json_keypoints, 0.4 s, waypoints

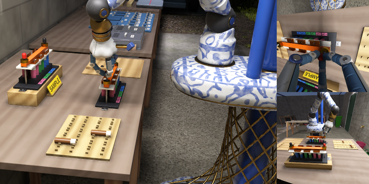R 456 228 129, -6 -34 -94, 50 80 -32, 7, tips 0 -16 147, 6 4 143, -10 4 145. Base. Camera 265 1389 557, 6 -92 -39, -99 -9 5
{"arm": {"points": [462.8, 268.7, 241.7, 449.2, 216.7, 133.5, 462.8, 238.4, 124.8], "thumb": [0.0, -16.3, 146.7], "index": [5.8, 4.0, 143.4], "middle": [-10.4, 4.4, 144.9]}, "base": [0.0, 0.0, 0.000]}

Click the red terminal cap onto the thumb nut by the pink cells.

{"arm": {"points": [458.6, 260.6, 241.7, 448.8, 219.9, 128.8, 458.9, 236.4, 123.8], "thumb": [0.0, -4.0, 140.7], "index": [-7.5, -3.8, 134.0], "middle": [4.0, -4.0, 135.9]}, "base": [0.0, 0.2, 0.000]}
